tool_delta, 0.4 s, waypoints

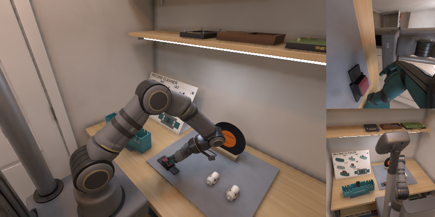R 39 548 532, -44 72 54, -78 0 -63, 35, tips 13 6 105, 13 72 106, 5 36 63. Base. Camera 627, 0 49 87, 100 0 0

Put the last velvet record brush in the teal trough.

R523499539500500500501t500500500i500500500m500500500
